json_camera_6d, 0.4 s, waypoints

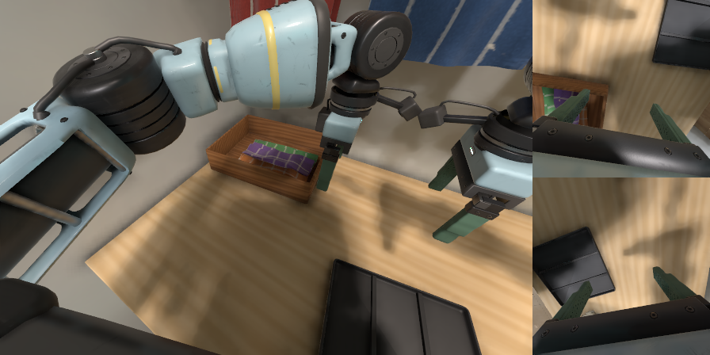R 293 49 316, 0 71 71, 48 -62 62, 106. L 134 -22 391, -1 74 68, -48 59 -65, 106. Base. Head 12 45. Camera 446, 0 -71 -71
{"right": {"position": [0.293, 0.049, 0.316], "rotation": [-0.879, -0.336, 0.339, 0.477, -0.621, 0.622], "gripper": 0.106}, "left": {"position": [0.134, -0.022, 0.391], "rotation": [0.879, 0.328, -0.346, -0.476, 0.593, -0.650], "gripper": 0.106}, "base": [0.000, 0.000, 0.000], "head": [0.211, 0.784]}

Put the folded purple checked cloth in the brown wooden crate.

{"right": {"position": [0.316, 0.064, 0.292], "rotation": [-0.869, -0.348, 0.351, 0.494, -0.612, 0.617], "gripper": 0.110}, "left": {"position": [0.154, -0.008, 0.367], "rotation": [0.867, 0.341, -0.364, -0.498, 0.579, -0.645], "gripper": 0.110}, "base": [0.000, 0.000, 0.000], "head": [0.209, 0.786]}
